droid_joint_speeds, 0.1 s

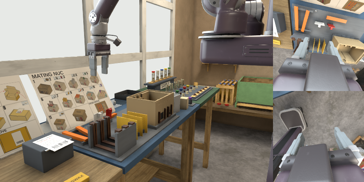R joints 70 22 29 102 0 27 -70, 184 -526 279, 0 0 -100, 0 -100 0, 94. L joints 4 50 7 81 1 39 0, 555 221 266, 6 0 -100, 7 -100 1, 60. Torso joints 890. Base. Camera -121 855 379, 58 -78 -21, -80 -60 -1

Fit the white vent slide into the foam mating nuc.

[0.00, 0.03, -0.02, 0.02, 0.00, -0.04, 0.00, 0.00, 0.00, 0.01, 0.02, -0.02, 0.00, 0.00, 0.00, 0.36, -0.081, 0.000, 0.000, 0.00]
